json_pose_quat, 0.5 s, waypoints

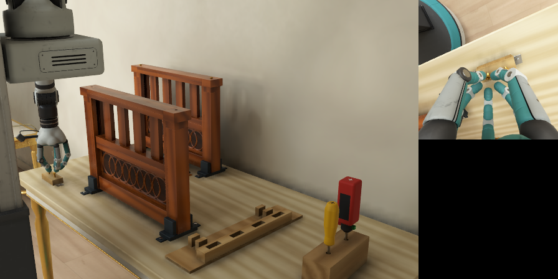R 185 521 60, 0 0 -100, 92 39 0, 24, tips 0 -20 147, 20 -6 147, 12 16 146, -12 16 146, -19 -6 147. Base. Camera -218 -1111 650, 52 80 -30, 84 -55 -1
{"arm": {"position": [0.185, 0.521, 0.060], "rotation": [0.001, -0.552, -0.834, -0.001], "gripper": 0.024, "thumb": [0.000, -0.020, 0.147], "index": [0.020, -0.006, 0.147], "middle": [0.012, 0.016, 0.146], "ring": [-0.012, 0.016, 0.146], "little": [-0.019, -0.006, 0.147]}, "base": [0.000, 0.000, 0.000]}

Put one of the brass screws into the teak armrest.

{"arm": {"position": [0.185, 0.521, 0.040], "thumb": [0.000, -0.021, 0.147], "index": [0.021, -0.006, 0.147], "middle": [0.011, 0.016, 0.146]}}
